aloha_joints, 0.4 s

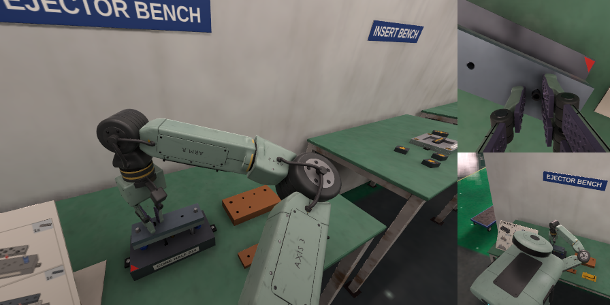R joints 51 106 -64 119 -63 103 -139, 587 79 127, 0 0 -100, -55 84 0, 17. Torso joints 591. Base. Camera 243 -25 496, 84 -24 -49, -27 -96 0
[0.895, 1.851, -1.124, 2.074, -1.096, 1.803, -2.423, 0.14, 0.591, 0.000, 0.000, 0.000]

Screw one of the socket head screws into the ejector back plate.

[0.882, 1.829, -1.110, 2.072, -1.106, 1.825, -2.595, 0.06, 0.590, 0.000, 0.000, 0.000]
